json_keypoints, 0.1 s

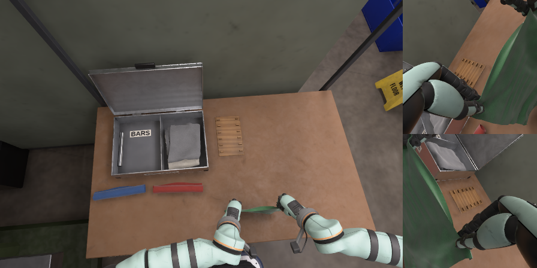R 465 -100 1078, 0 0 -100, 93 36 0, 0, tips 12 32 106, 18 41 105, 3 40 106. L 463 63 1077, 0 0 -100, -93 36 0, 0, tips 13 -33 105, 18 -42 106, 3 -38 105. Base. Camera 447 172 1891, 34 -3 -94, -9 -100 0
{"right": {"points": [465.0, -100.0, 1198.1, 456.0, -103.9, 1078.1, 474.6, -96.6, 1078.1], "thumb": [12.0, 32.0, 106.2], "index": [17.5, 41.2, 105.2], "middle": [3.4, 39.9, 106.5]}, "left": {"points": [462.3, 63.9, 1197.5, 453.4, 66.9, 1077.4, 472.1, 59.7, 1077.5], "thumb": [13.4, -32.6, 105.2], "index": [18.5, -42.1, 105.5], "middle": [3.1, -37.5, 105.3]}, "base": [0.0, 0.0, 0.000]}

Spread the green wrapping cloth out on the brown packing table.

{"right": {"points": [451.7, -104.9, 1215.7, 442.6, -108.9, 1095.7, 461.2, -101.4, 1095.7], "thumb": [13.2, 48.5, 100.4], "index": [17.0, 32.5, 101.5], "middle": [4.0, 34.0, 103.4]}, "left": {"points": [451.4, 59.6, 1215.1, 442.1, 62.9, 1095.1, 460.7, 55.6, 1095.1], "thumb": [14.0, -45.6, 100.7], "index": [17.1, -34.0, 102.7], "middle": [3.7, -34.3, 103.6]}, "base": [-0.1, -0.1, 0.000]}
